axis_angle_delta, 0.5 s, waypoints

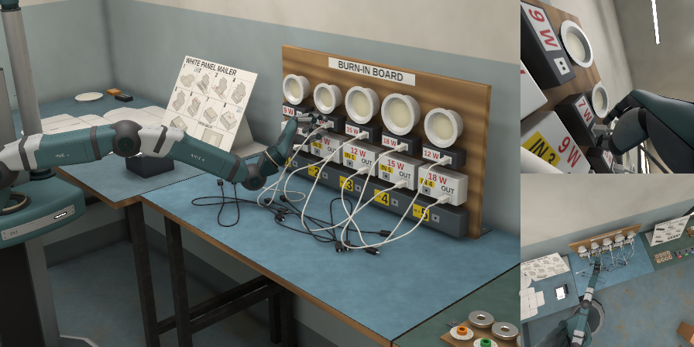R 567 703 200, 59 80 4, -1 -4 100, 12, tips 13 29 124, 15 67 126, 7 45 65. Base. Camera 1739 -670 802, -67 64 -38, 71 71 -5

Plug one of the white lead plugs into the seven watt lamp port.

position: -0.1 -1.9 0.2; rotation: -0.13 0.93 0.35 14.3; gripper: 1.3; thumb: 0.2 -0.3 0.1; index: 0.0 -0.1 -0.1; middle: 0.0 -0.2 0.8
base: 0.0 0.0 -0.1
